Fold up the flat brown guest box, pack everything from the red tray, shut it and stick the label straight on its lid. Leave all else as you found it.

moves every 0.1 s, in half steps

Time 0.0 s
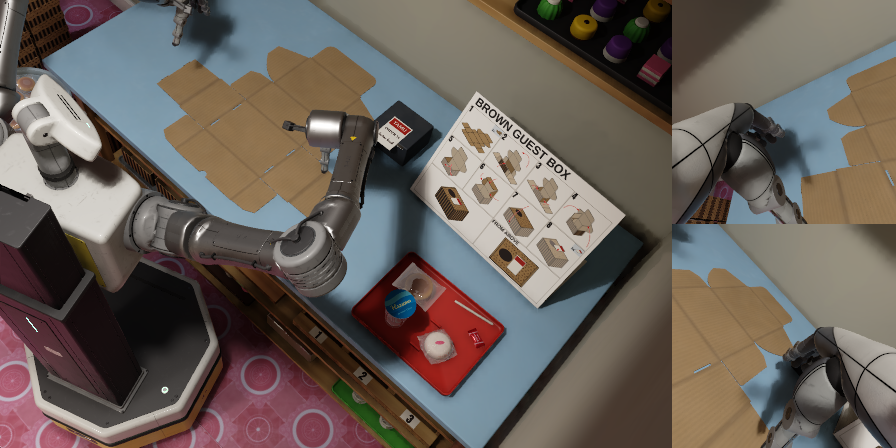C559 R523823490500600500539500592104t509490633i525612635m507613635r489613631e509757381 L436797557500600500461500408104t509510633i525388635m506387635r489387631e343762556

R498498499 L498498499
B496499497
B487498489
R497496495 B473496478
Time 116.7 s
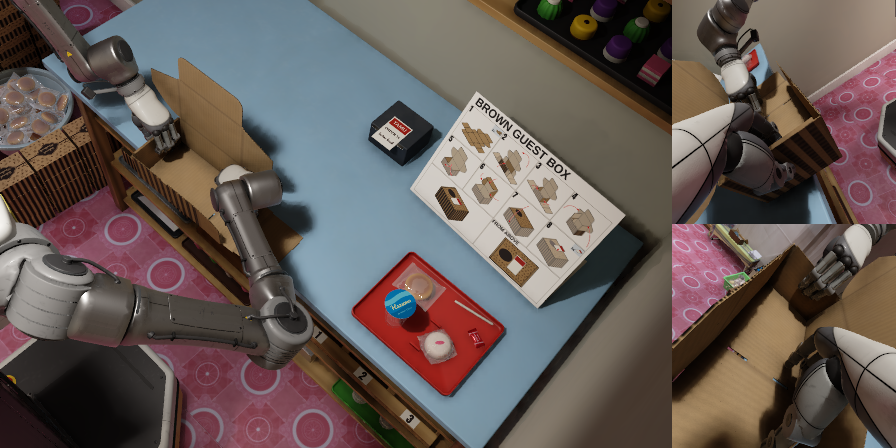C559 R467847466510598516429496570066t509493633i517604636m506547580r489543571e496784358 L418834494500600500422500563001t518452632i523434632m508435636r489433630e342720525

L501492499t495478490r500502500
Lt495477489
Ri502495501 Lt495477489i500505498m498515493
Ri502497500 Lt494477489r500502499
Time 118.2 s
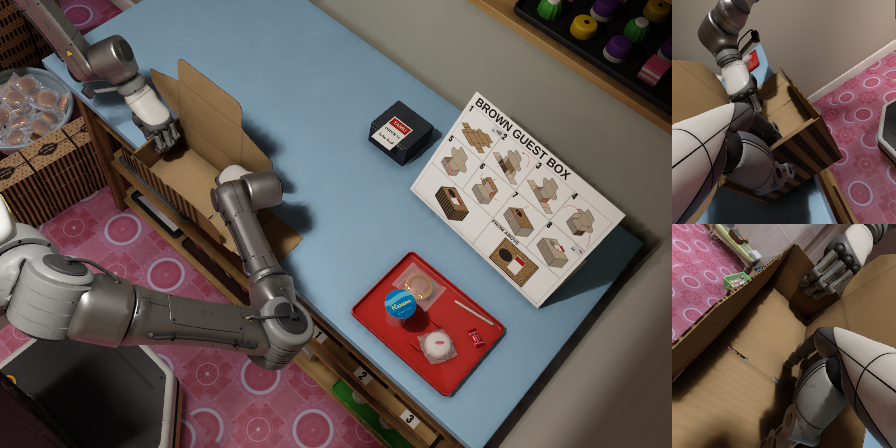C559 R467847466510598516429496570065t509494633i517604636m506547580r489543571e496784358 L418833494500600500422500563002t518453633i524435633m507436636r489434631e342719524

L500506500t492480491r500503499
L500506500t492480491
Ri501497501 L501506499t492480491
L501508499t492480491
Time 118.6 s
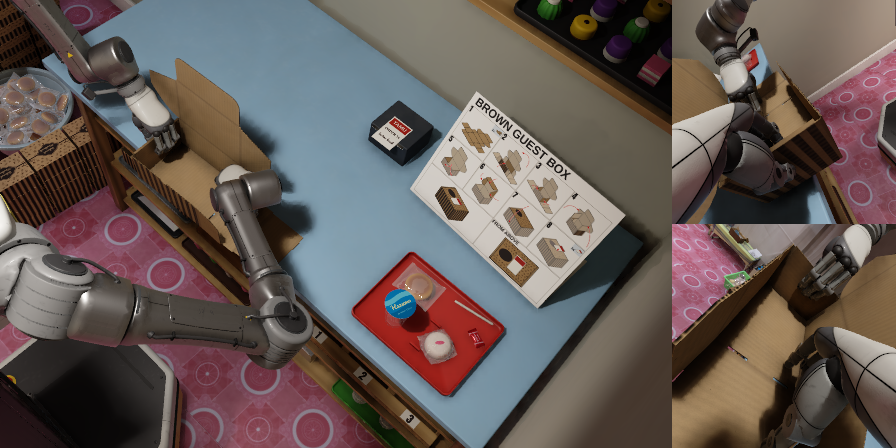C559 R467847466510598515429496570066t509493633i517604636m506547580r489543571e496784358 L418835494500600500422500563002t518454633i524435633m507437636r489435630e342721525

L501508499t492479491i500501500m499513494r500501500
Ri501498500 L501508499t492479491
Ri501499500 L501506499t492479491
Ri501500500 Lt492480491
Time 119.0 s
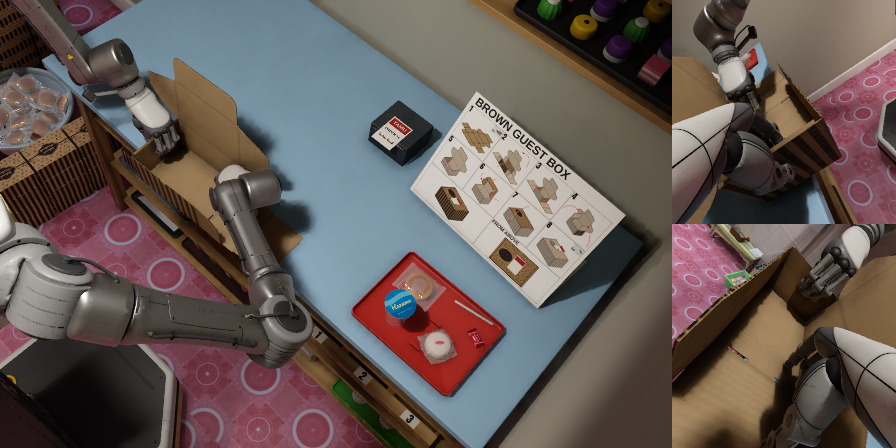C559 R467847467511598515429497570066t509493633i517604636m506547580r489543571e496784358 L418836494500600500422500563002t518454633i524436633m507437636r489435631e342722525

Lt492480491
Lt493480491i500500499
Lt493480491
Lt493480491
Ri501500500 Lt492478490i500501500r500502499
Lt492477490i499503500m499514494
Lt492477489
Ri502501500 Lt492477489r500501500
Lt492478490i500501499
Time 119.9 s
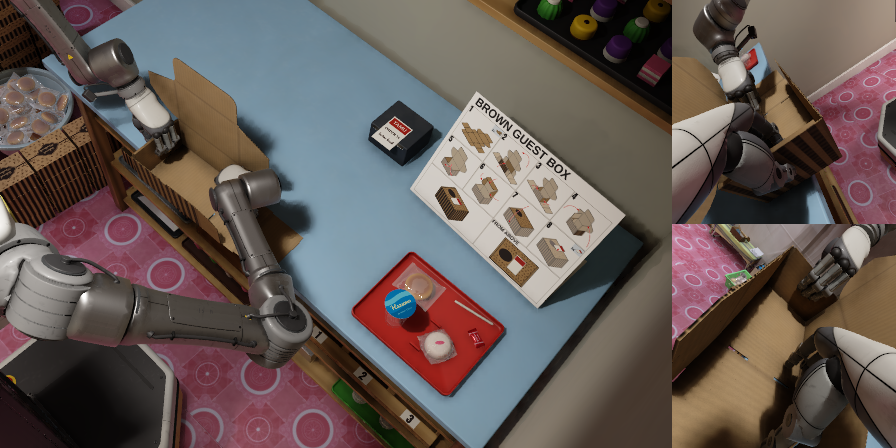C559 R467847466511598515429497570066t509493633i517604636m506547580r489543571e496784358 L418836494501600500422500563002t518454633i524436633m507437636r489436630e342722525

Lt492479491m499513494
Lt492479491
Lt492479491i500501500
Lt492478490
Lt492478490
Ri501500500 Lt492478490
Lt492478491
Lt492479491
R500502497 Lt492479491
R500492497 L503502497t492479491
R500490497 Lt492480491i500500499
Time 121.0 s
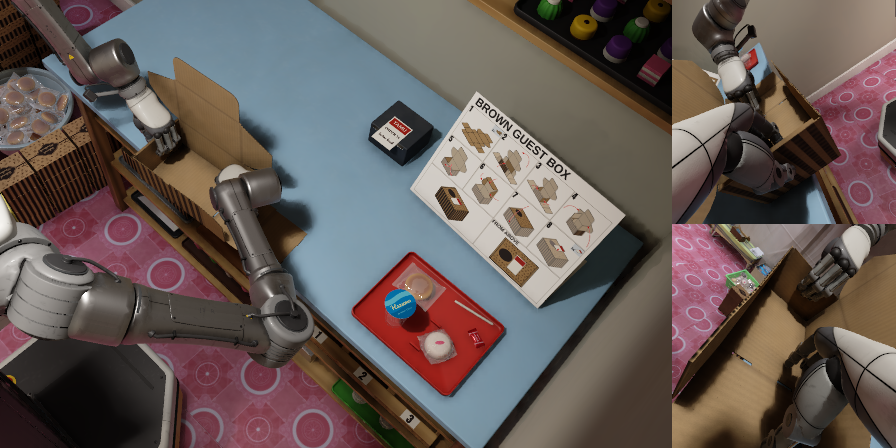C559 R468847466511598514429498570065t509494633i518605636m506547580r489543571e496784358 L418836494500600500422500563001t518454633i524435633m506437636r489436630e342722525

Rt499497500i500503499 Lt492481492i500501500
Rt499496500i499506499 Lt492482492r500501500
Ri499507499 Lt492481491i500504499
L496502498t492481491r500501500
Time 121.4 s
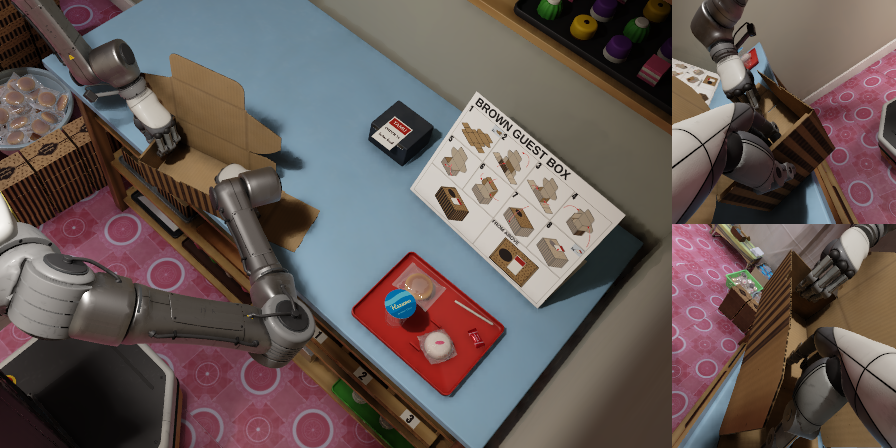C559 R468846466511598514429498570073t509490633i517611635m506547580r489543571e497783358 L418836494500600500422500563001t518453633i524433633m506437636r489437630e342722525

Lt492482492
R499498499500502500500 L500500503500502500500t491478490i499507498m500514493r500502500
R500498497500506500500 L505500509500506500500t491477489i499508498m500515493
R501500499500506500500 L508500509501506501500t491477489
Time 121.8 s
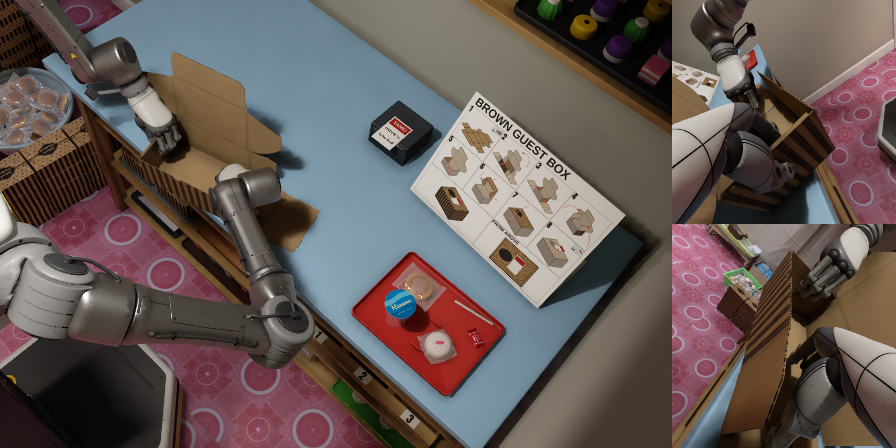C559 R468846466512598513431498572072t509490633i517610635m506547580r489543571e496783358 L419836495501600500424500565001t518452633i524434633m508438636r489439630e343722525

R501500499 Lt491477489i500508497m499514493r500502499
R501500499500504500500 L503500503500502500500t491477489m498514493
R501498499500506500500 L507500507500506500500t491477488
R500498497500506500500 L508500509500506500500t491477488
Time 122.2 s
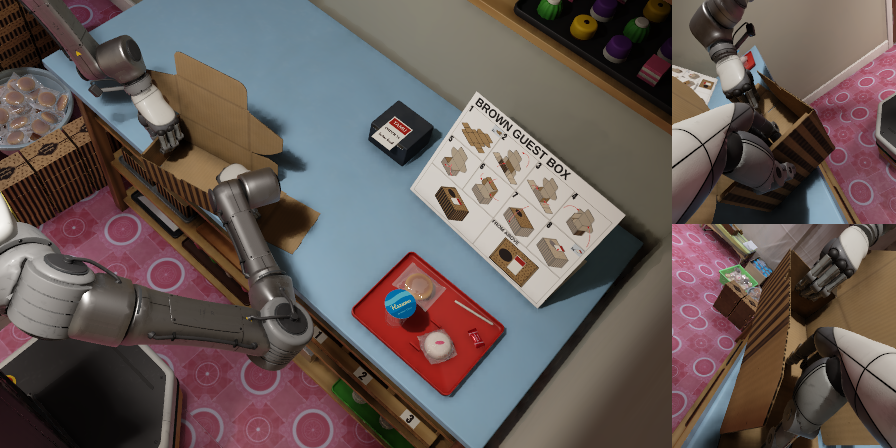C559 R468846466512598513433498574072t509490633i517610635m506547580r489543571e496784357 L421836497500600500426500567001t518453633i525434633m507438636r489440630e346721524

Lt491477489
Lt491477489
Lt491477489m499514493r500501500
Lt491477489
Lt491477489m500515493
Lt491477489
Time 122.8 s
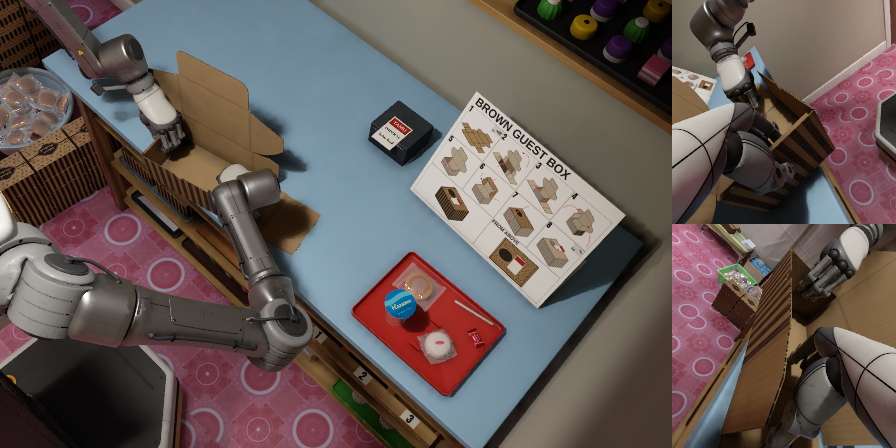C559 R468846466512598513434498575072t509490633i517610635m506547580r489543571e496785357 L421836497500600500426500568001t518453632i525434633m506438636r489440630e347721524

L497502500t491477489
Lt491476488m498514493
Lt491477489
L496502498t491477489
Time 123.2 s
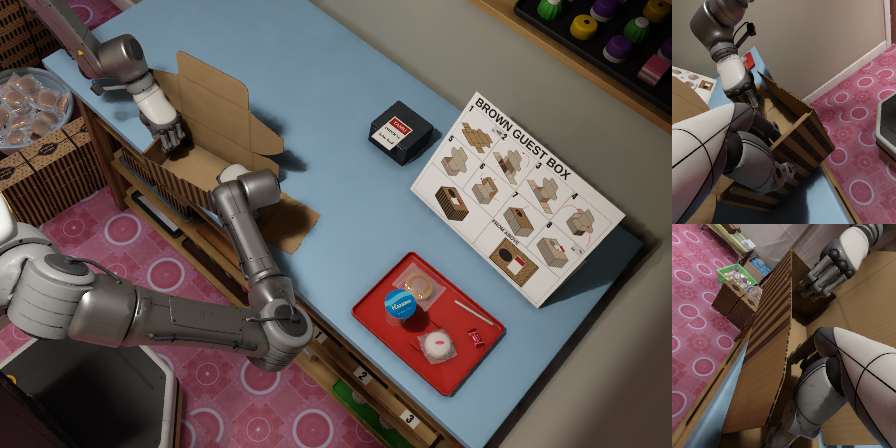C559 R469846466512598513434498575072t509490633i517610635m506547580r489543571e496785357 L421836497500600500426500568001t518453632i525434633m507438636r489440630e347721524

Lt491477489
Lt496483493i499506498m500511495
Lt497494498i500502500m500504499
Lt500501500i500499500m499500500r500499500
Lm499499500
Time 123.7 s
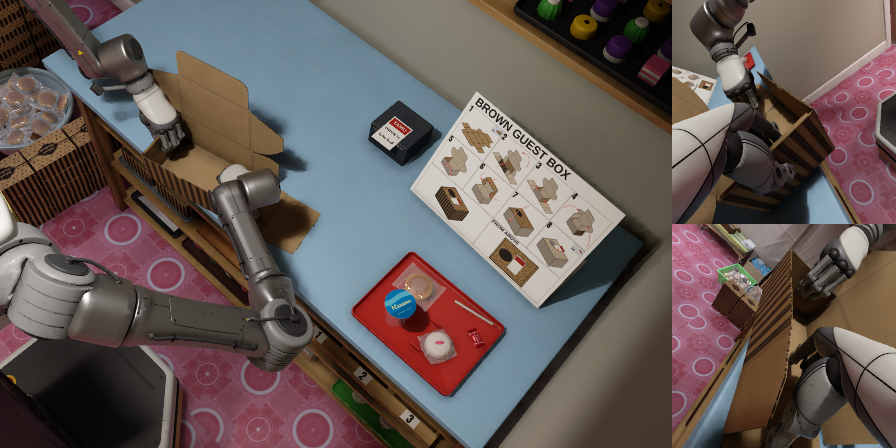C559 R469846466512598513434498575072t509490633i517610635m506547580r489543571e496785357 L421836497500600500426500567003t518454633i525433633m507437636r489440630e347721524

Lt500501500i500499500r500498500
Li500499500m500499500
Lt500503500i500497500m500497500r500497500
Lt498511500i500491501m500491499r500492501
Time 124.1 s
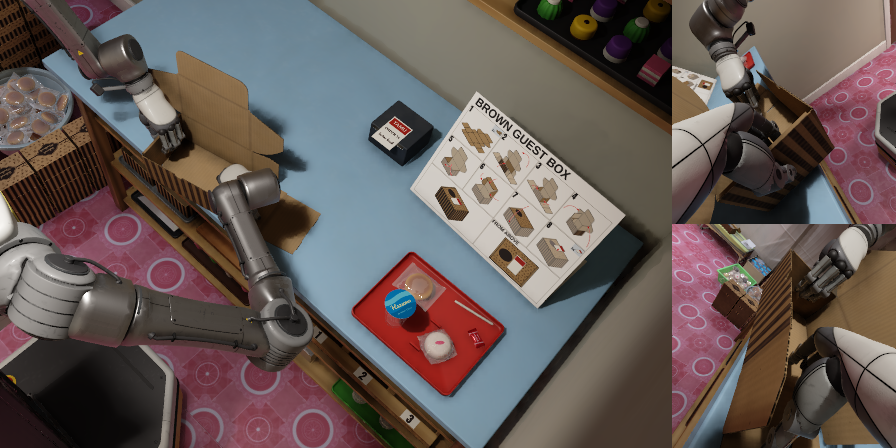C559 R469846466512598513434498575072t509490633i517610635m506547580r489543571e496785357 L421836497500600500426500567007t518455633i525431633m506435636r489437630e347721524

L499498499t497517501i500486502m500487499r500489501
Lt497518501i500484502m500488499r500486501
Li500490501m500494500
Lt499506500i500496500
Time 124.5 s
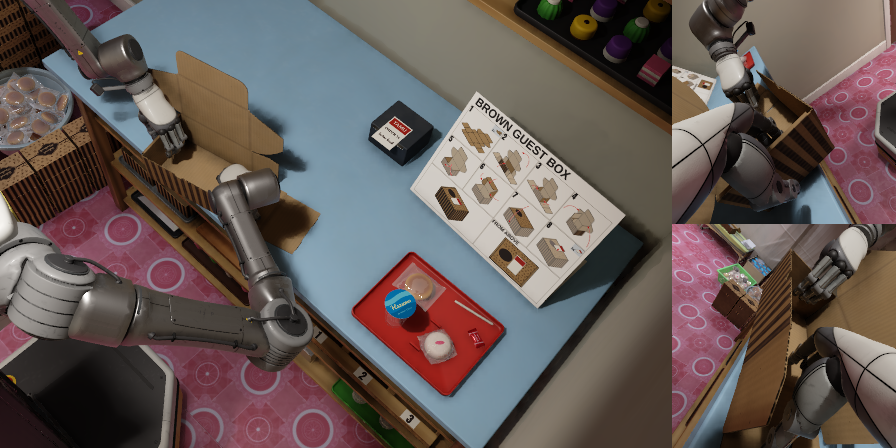C559 R468846466512598513434498575072t509490633i517610635m506547580r489543571e496785357 L420836497500600500426500567041t515474634i525414635m506421635r489423631e347721524

hold
Li500502500
L499496499500498500500t500501500
L499482499500488500500i500503500
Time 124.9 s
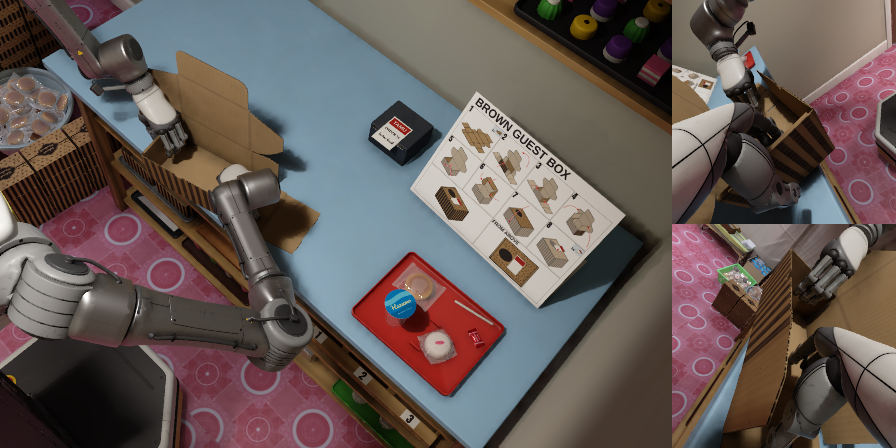C559 R469846466512598513434498575072t509490633i517610635m506547580r489543571e496785357 L421836497500600500425500566042t514477634i525415635m506421635r489421631e347721524

L500468497500474500500i500503500
L497454497497472497500i500503500
L496444498495476491500i500503500
L489444503489486486500
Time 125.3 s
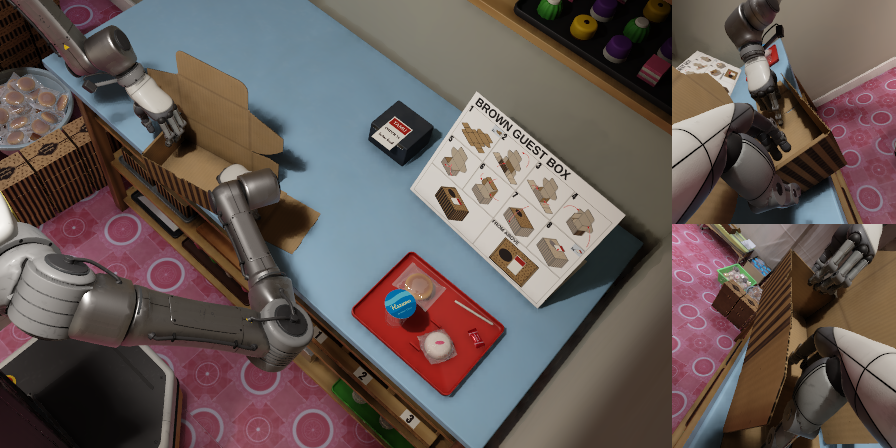C559 R469846466512598513434498575072t509490633i517610635m506547580r489543571e496785357 L420826497504600497414505551041t514477634i525419635m506421635r489421631e337718525

L479450506485494481500i500503500
L469474510479498478500
L464498512478500477500
L473516509485500484500
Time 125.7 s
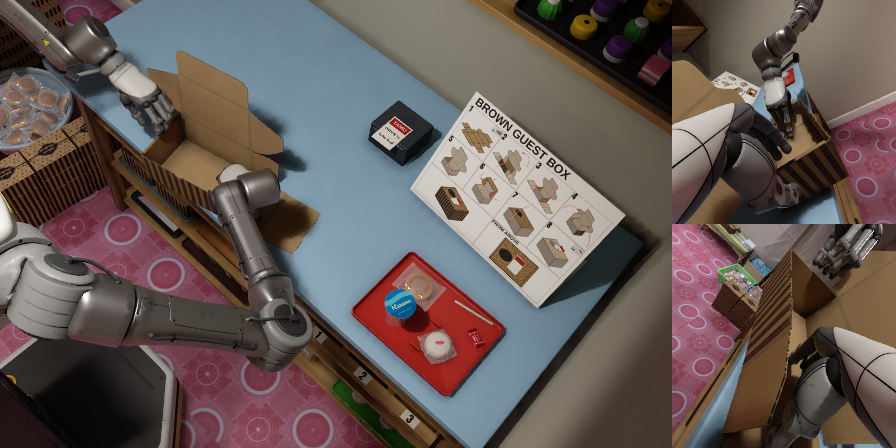C559 R468846466512598513434498575072t509490633i517610635m506547580r489543571e496785357 L415822499519597484416524548040t514477634i525421635m506421635r489421631e319724526

L489524503
L500524497
L502518496
L499514499
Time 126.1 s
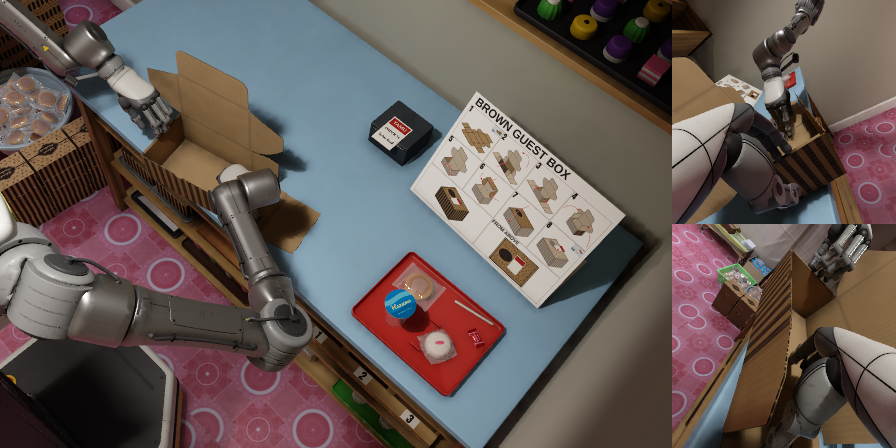C559 R469846466512598513434498575072t509490633i517610635m506547580r489543571e496784357 L415825499521596483416527548039t514477634i525421635m506422634r489421631e316729526

hold
L497512500
hold
Lm500500502
hold
Lm500500503
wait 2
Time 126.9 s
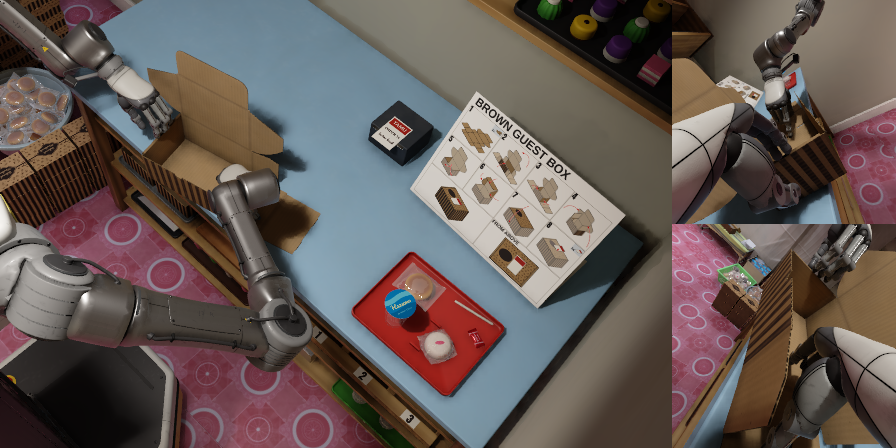C559 R468846466512598513434498575072t509490633i517610635m506547580r489543571e496785357 L415825499522596483417528548039t514477634i525421635m507422635r489421631e316730526

Lm500499503
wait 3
R500488500t500504500i499499500
R501474499t501507501i499495501
R511454497t502509500i500493500
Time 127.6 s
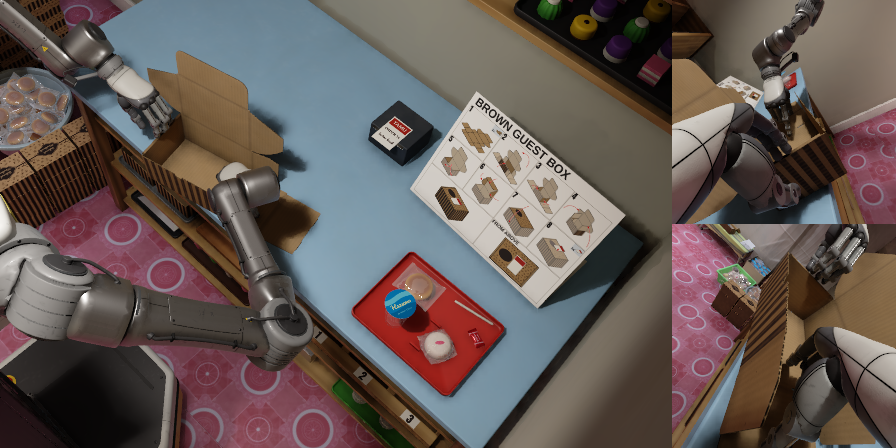C559 R469844466512598513434498575066t509494634i516606636m506547580r489543571e496783357 L415824499522596483417528548039t514477634i525421635m507422635r489421631e316730526

R524446494500502500500t501510500i500493499 Lm499498503
R534460490497516503500t502510500i500495499
R543484487496530504500t502510497i500494499
R546496487496536507500t502510493i500492496
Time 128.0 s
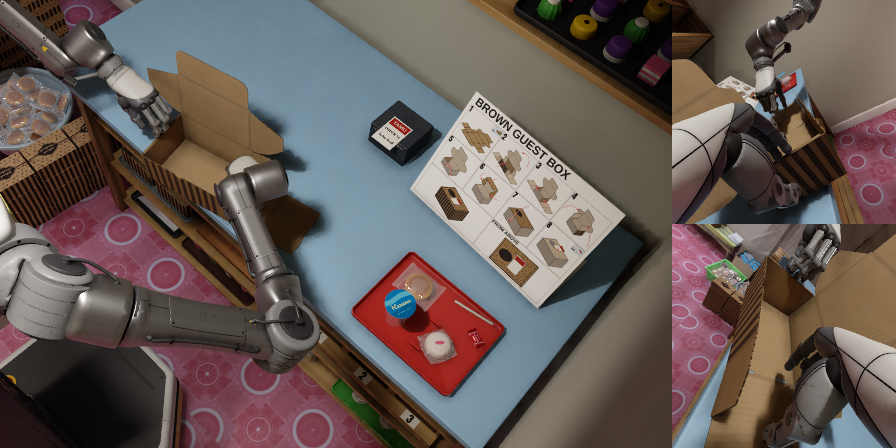C559 R475836464512599510443499582049t511507633i516598636m506547580r489543571e499779353 L415824499522596483417528548039t514477634i525421635m506422635r489421631e316730526

R546498487496538507500t503510491i500490493
R546502490497538506500t502508492i500490490
R547502494496538504500t501504496i500496495 Lm500497502
R547506497496538504500t501502497i500496495
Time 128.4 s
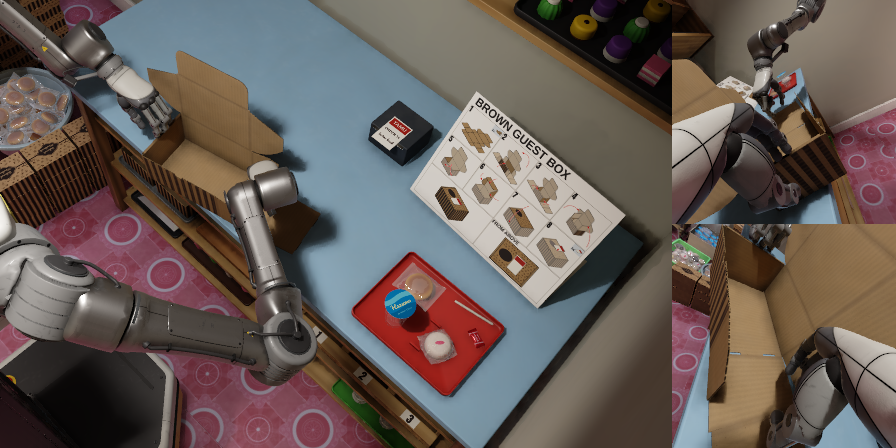C559 R485836462509600504468499595031t514518623i516584626m506547580r489543571e498782349 L415824499522596483417528548039t514477634i525421635m506422635r489421631e316730526

R548508501496538504500t500501499i500497498
R544512505496538504500i500497498
R544514511497538506500t500501501i500501500
R542518515497538506500t500503502i501496498m500500499r500500499
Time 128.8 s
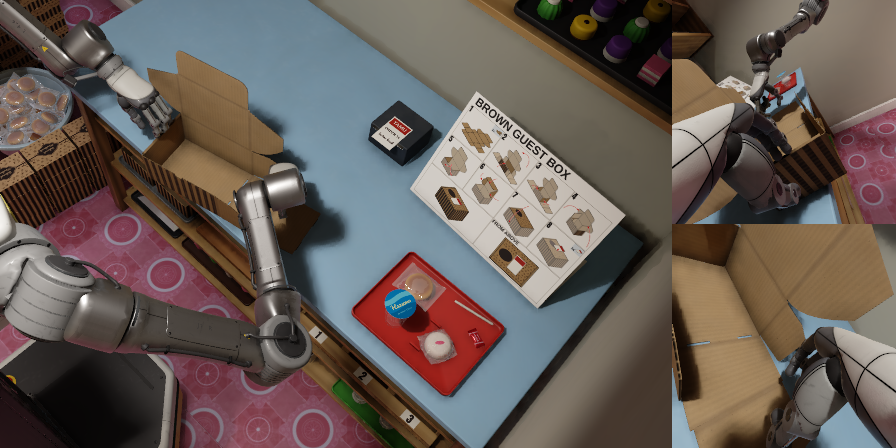C559 R495838463505600499496501600029t514519623i516582624m506547580r489543571e495786350 L415824499522596483417528548039t514477634i525421635m506421635r489421631e316730526

R541520517496538504500t500500499i500499500m500501500r500501500
R538520519496536504500t500501499i500498499m501500500
R535522519496534504500t500506498i500495499m500500498r500500498
R522520512499522501500t500501500i500501500m500499500r500499500
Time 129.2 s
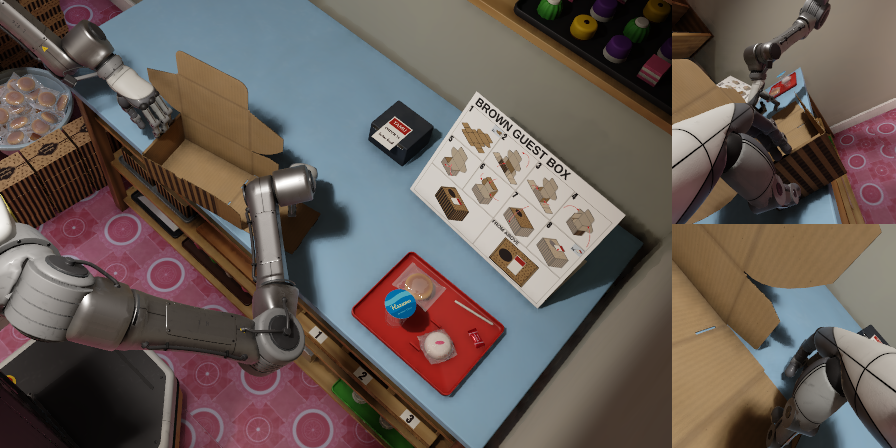C559 R503843466499600495523505597025t515521622i517579623m507547580r489544571e492790356 L415824499522596483417528548039t514477634i525421635m506422635r489421631e316730526

R506518503t500499500m500500501r500500501 Lm500497503
R499512499
hold
R499500499
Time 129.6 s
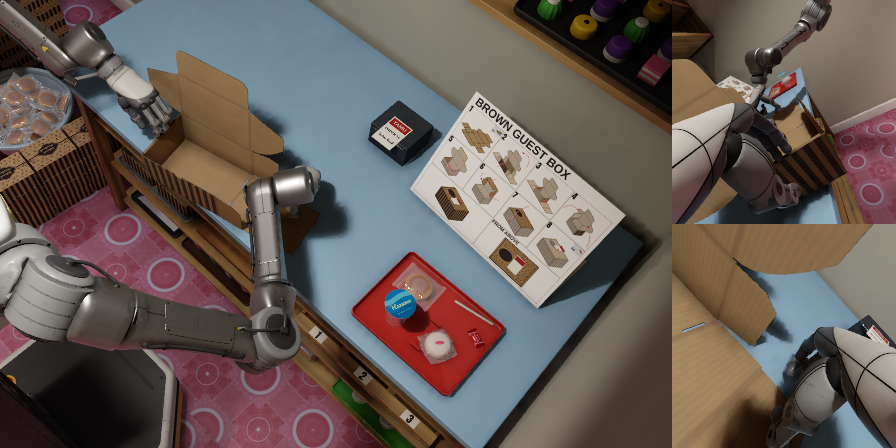C559 R504846467499600495526505596027t515521622i517581623m507547580r489544572e491792357 L415824499522596483417528548039t514477634i525421635m507422635r489421631e316730526

hold
R499502499
R499512499 Lm500496502
R499522499500502500500
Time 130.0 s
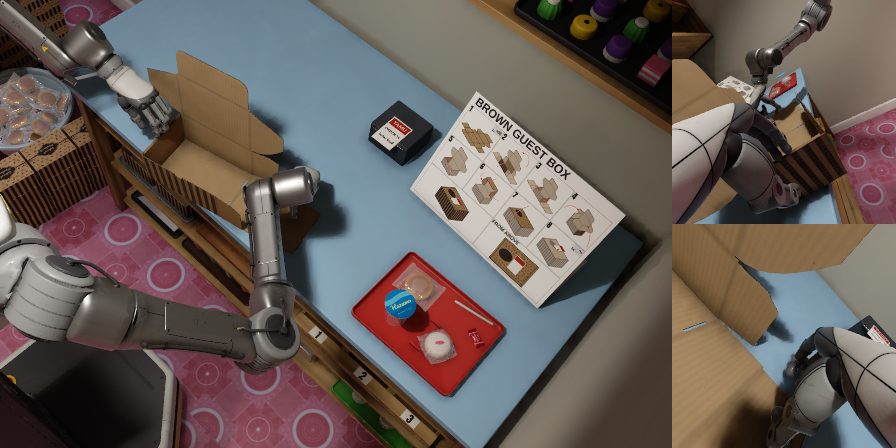C559 R504847467499600495526505596027t515520622i517581623m507547580r489544572e490793357 L415824499522596483417528548040t514477634i525421635m507421635r489421631e316730526

R499522499 L499510499
R499514496500500500500 L499508499
R496504493 Lm500497503
R493502484
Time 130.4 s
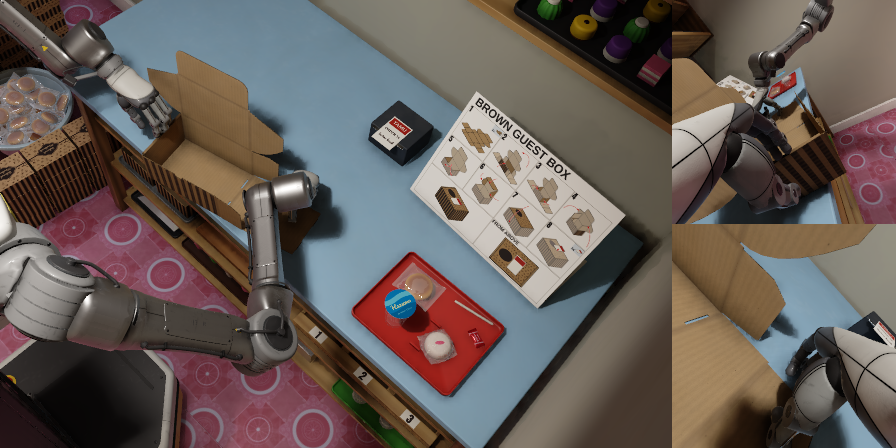C559 R503850466499600495526505596027t515520622i517581623m507547580r489544572e489794356 L414824499522596483416527548040t514477634i525421635m507421635r489421631e316730526

R488502473500506500500 L501508499500506503500
R484500463500510500500i500500501 L500508500500512503500
R480500456500514500500 L501508501501514504500m499497502
R476502451499518501500 L501508501501516504500
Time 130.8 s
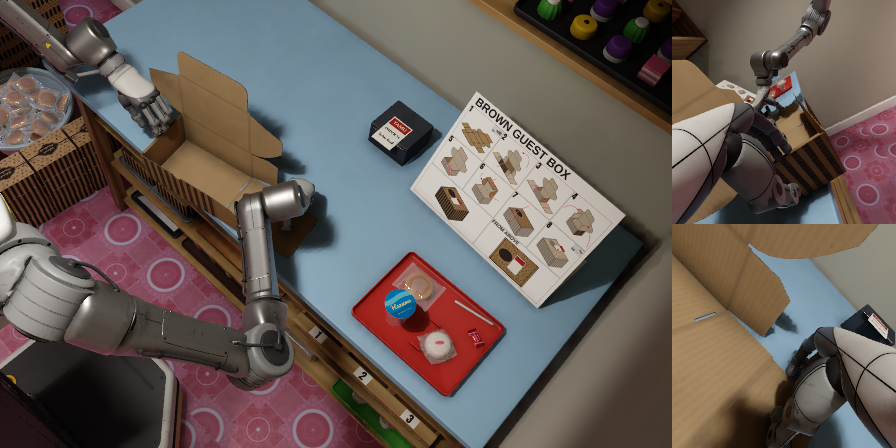C559 R500850459499600495533505594028t515520622i516582624m507547580r489544572e487797349 L415824500520596481420527553040t514477634i525421635m507420636r489421631e319728526

R472502450499518501500 L501508501501518504500
R472502450499518501500i500498500 L501508504501520504500
R472502455499516501500 L500508503501518504500m500499501
R478500465497514500500 L500508503500514503500m501500500
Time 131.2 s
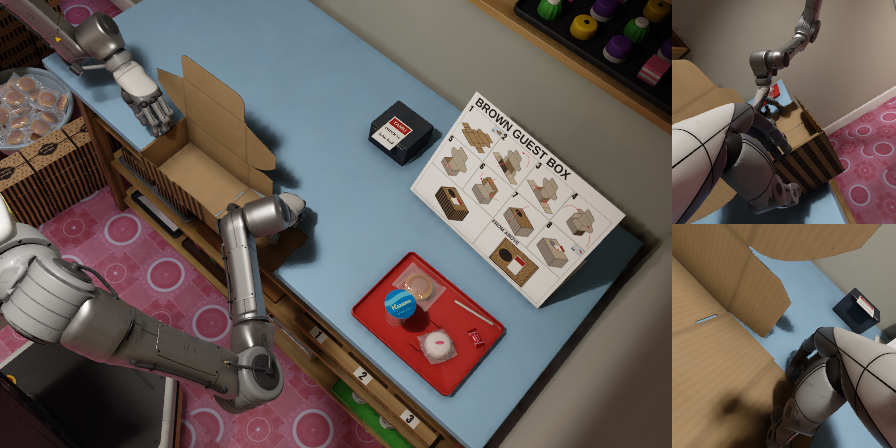C559 R495850450498600496545505589028t515520622i516582624m507547580r489544572e483801340 L415824501517596479427527563041t514477634i525421635m506419637r489421631e326725526

R489490483 Lm501501500
R500478500e513488505 Lm501502500
R507460507500500500500e522478512 Lm500503500
R507450507 Lm500503500
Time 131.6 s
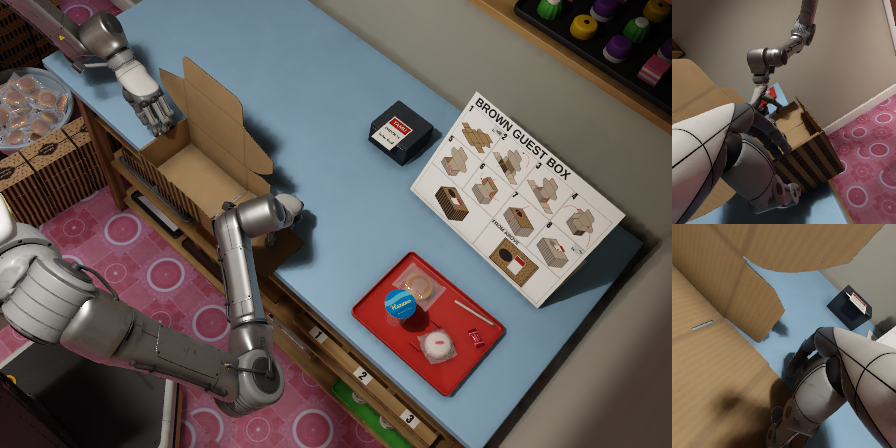C559 R494845448498600495548505588027t515520622i517581624m507547580r489544572e484800340 L415825501517596478429527565041t514477634i525421635m507418636r489421631e328725526

R503464503i500501500 Lm500504500
hold
Lm500504500
R500500500 Lm500504500
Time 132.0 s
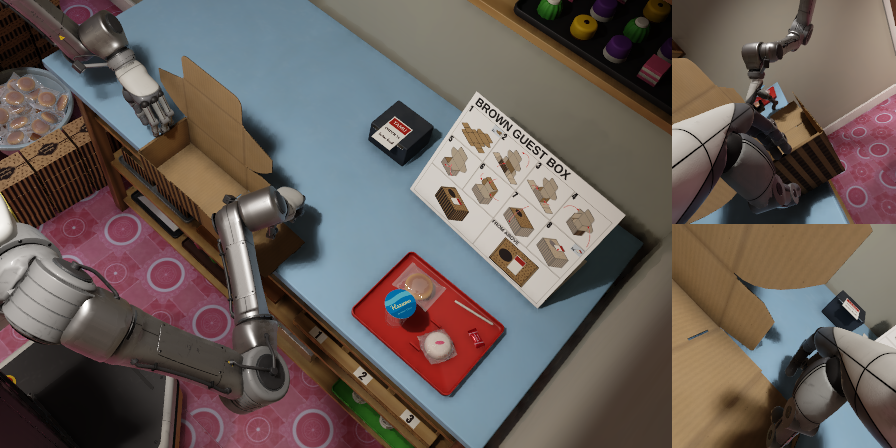C559 R495841449498600495548505588028t515520622i516581624m507547580r489544572e486798340 L415825501517596478429527565040t514477634i525421635m507420635r489421631e328725526

Lm500504500
hold
hold
hold
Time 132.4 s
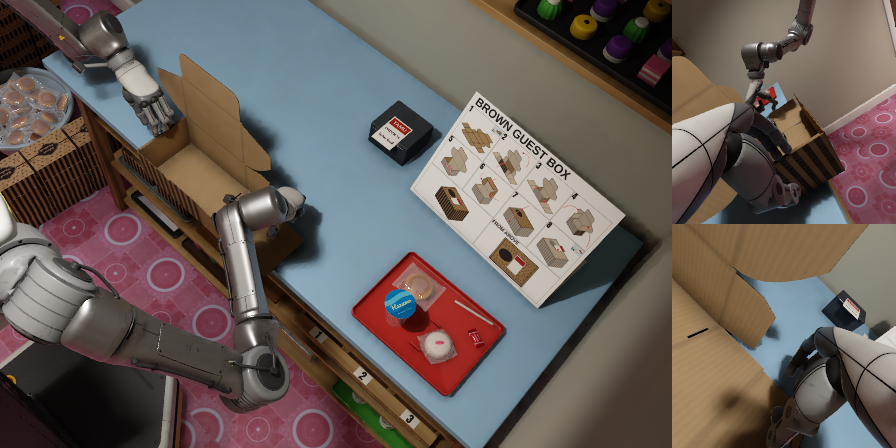C559 R495841449498600495548505588028t515520622i516581624m507547580r489544572e486798341 L415825501517596478429527565039t514477634i525421635m506422635r489421631e328725526

R479500484503500497500 L497496497t499503500i500497500m500500501r500497500
R460502469506500494500 L497482497t499507500i500494500m500495501r500493500
R452504460507500493500 L497468497t499507500i500493500m500492500r500493500
R452504460507500493500 L499460496501498501500
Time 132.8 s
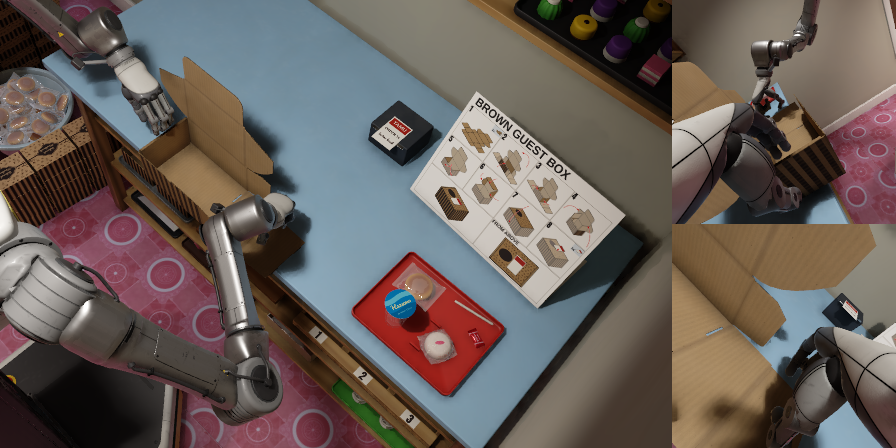C559 R488842444501600498548501588028t515520622i516581624m507547580r489544572e482801334 L415821501516596479429526565050t513482634i525416635m506417636r489415631e327722526

R454506461507500493500 L503464483501486504500
R454508461507498493500 L511472471501472507500
R454506461510498493500 L515478464503464509500
R454504461510498493500 L515482464503462509500
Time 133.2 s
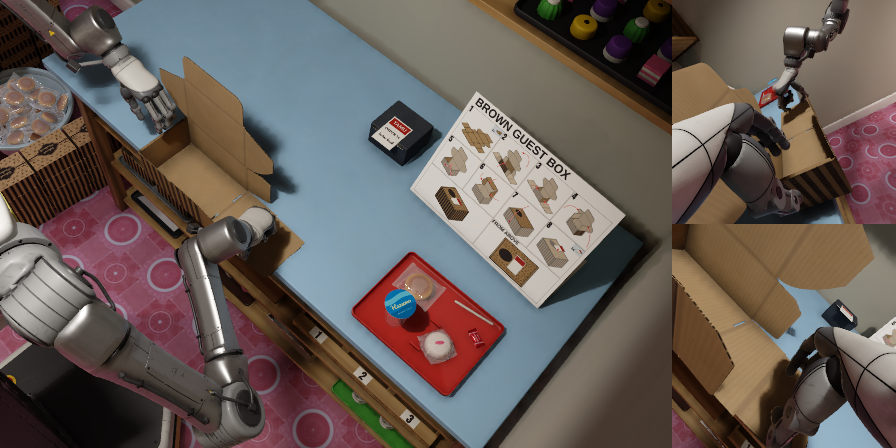C559 R479843436506600505547493588028t515520622i516581624m507547580r489544572e475805324 L417815496515597482418522552054t513484634i525414635m506414635r489414631e323718525

R456506459509498495500 L515486464503462509500
R456506459507496496500e467506451 L517494465504464507500
R456506459509496497500e467502448 L518502467504464507500
R457506458510496496500e462502445 L519508468504464507500
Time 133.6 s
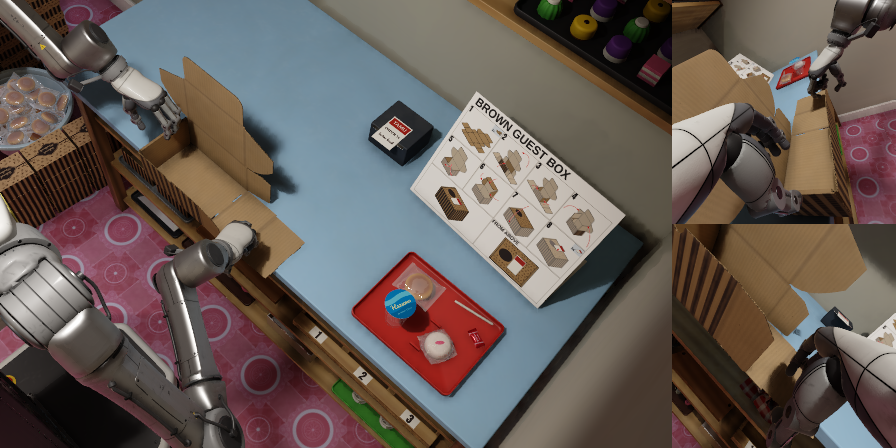C559 R470844428510599512545485588028t515520622i516581624m507547580r489544572e467807313 L421814489512599488405515528054t513484634i525414635m506414635r489414631e320723526

R459508456511496497500e459500442 L521512469504462507500
R459508456510496499500 L523514472504462507500
R462510457508494500500 L523522478504464507500
R462508457508494500500 L523532486503464506500
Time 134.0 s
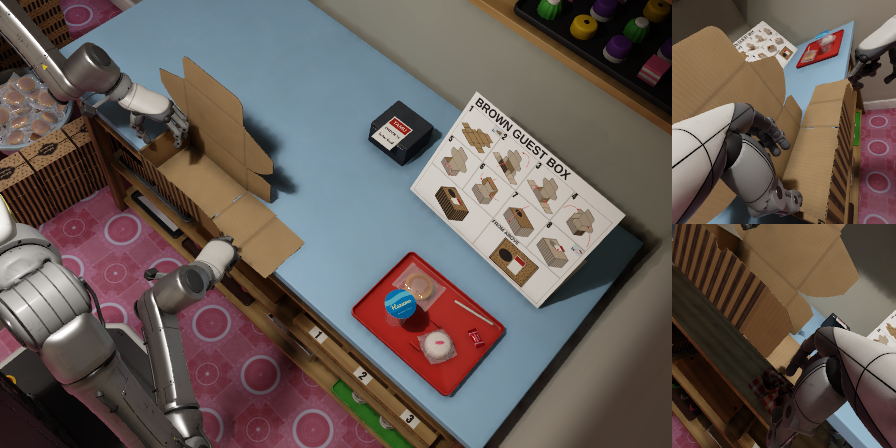C559 R461845419511598519541478588028t515520622i516581624m507547580r489544572e458807300 L425817484508599493400509502054t513484634i525414635m506414635r489414631e325733526

R460500458507494502500 L524552496501462507500
R460494461506494503500 L524570505501462507500
R461490462503494506500 L524588513501464507500
R464486465 L524596516501468504500e539586483
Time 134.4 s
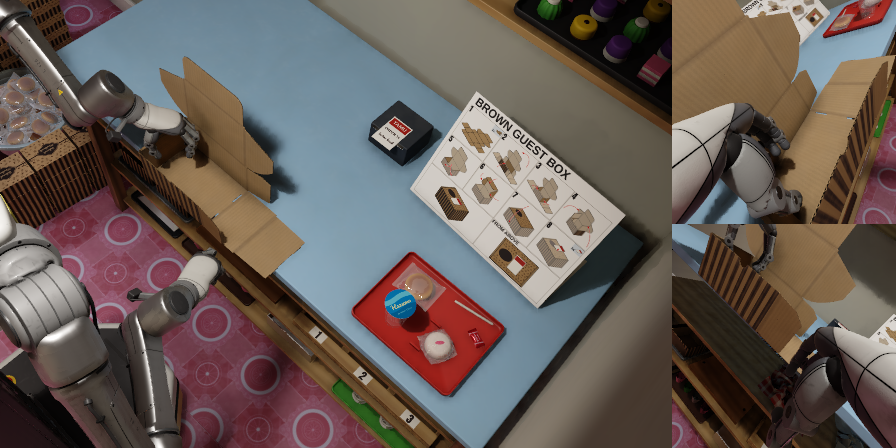C559 R453844411508597523538475589028t515520622i516581624m507547580r489544572e451803289 L431831486504600495403503474054t513484634i525414635m506414635r489414631e333749525

R478490477500498503500 L512584510501480501500
R490496490 L503562503
L500546500
L500534500
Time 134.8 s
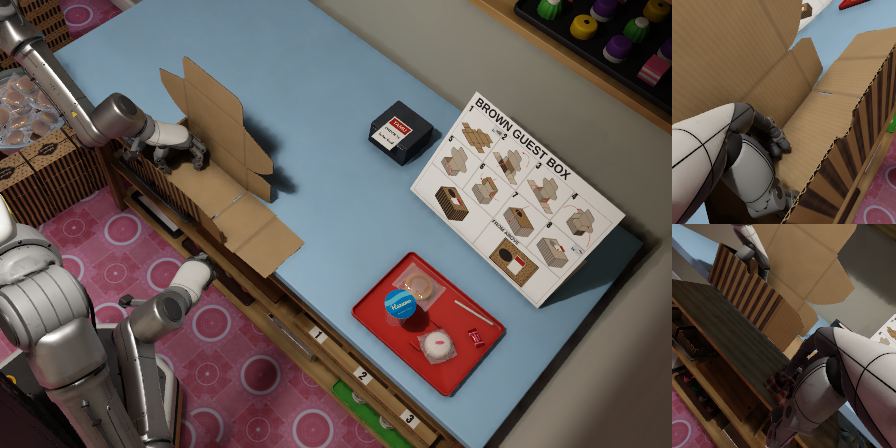C559 R450843408507597524537476589028t515520622i516581624m507547580r489544572e449801286 L433846487504600496406502466055t513484634i525414635m506414635r489414631e336761522

L497520500
hold
hold
Lt500500501
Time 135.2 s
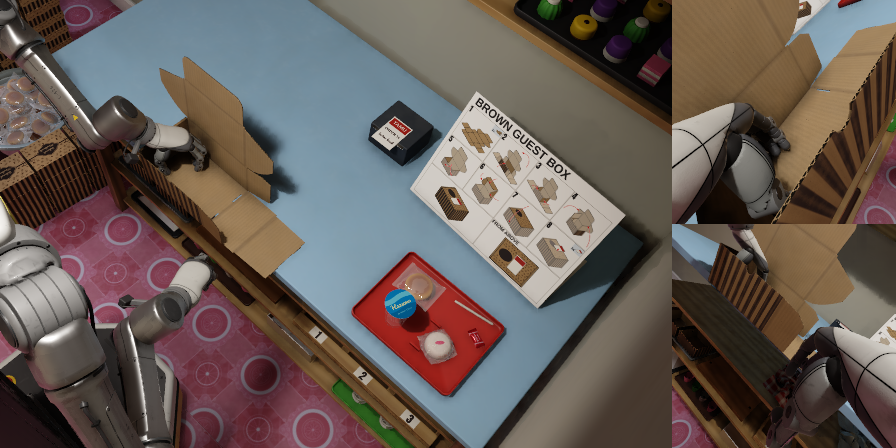C559 R450843408507597524537476589028t515520622i516581624m507547580r489544572e449801287 L433847487504600496406502466055t513485633i525414635m506414635r489414631e336762522

hold
hold
Rt500503501i500503501m500500501
Rt502517504i500518503m499499516r500499507
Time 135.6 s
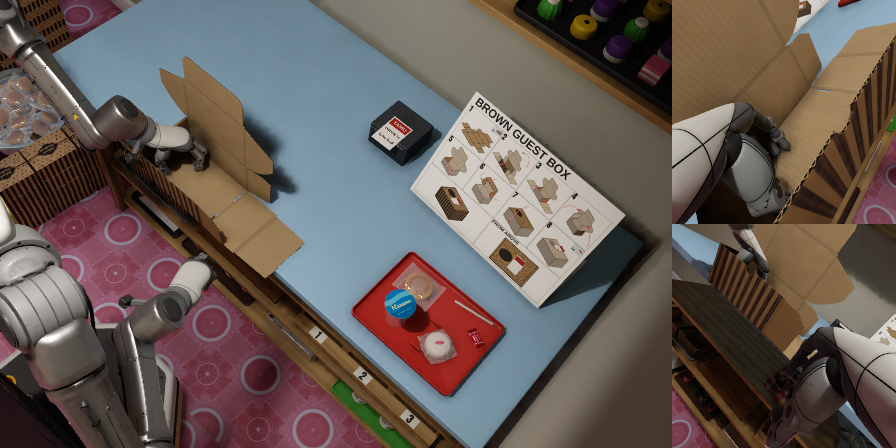C559 R450843408507597524537476589028t515521622i516582624m507547581r489544572e449802287 L433847487503600496406502466055t513484634i525414635m507414635r489414631e336762522

Rt507546502i502545500m497531549r499507533
Rt512569487i506561485m497588547r495550557
Rt513564477i508547481m499609514r493606530
Rt508539478i509523486m501580484r496597502 Lm500500501
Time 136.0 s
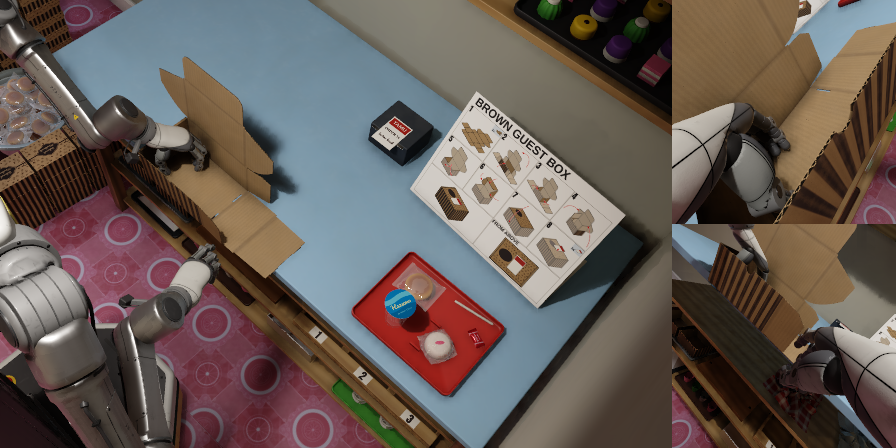C559 R450843408507597524537476590033t526586617i522644614m504627635r487595632e449802287 L433847487503600496406502466055t513484634i525414635m507414635r489414631e336762522

Ri507509492m501533481r494555480
Ri504502498m500507495
Rt500500499i503493507m500479512r499493505
Rt499492500i503485513m500418515r503441519
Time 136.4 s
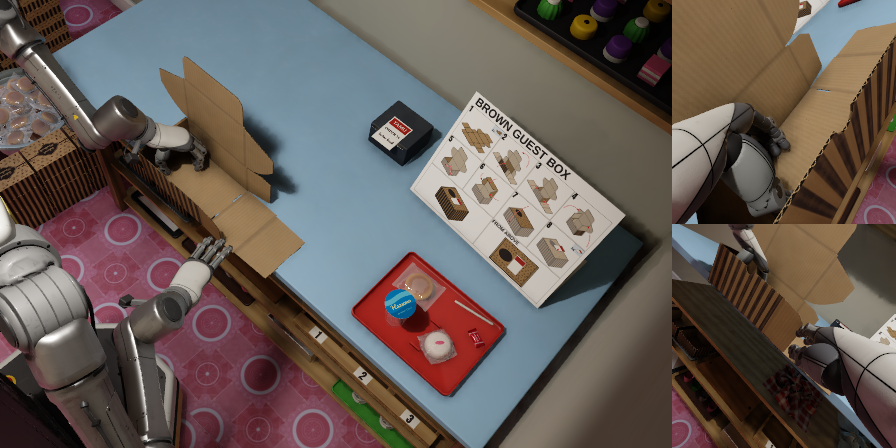C559 R450843408507597524537476589034t530602604i529650610m505654621r482648614e449801287 L433847487503600496406502466055t513485634i525414635m506414635r489414631e336762522

Rt498487499i502473519m501389474r507398490
Rt498487499i502479513m501416437r507408447
Rt498490501i501488507r505453439
Rt499494501i500493504
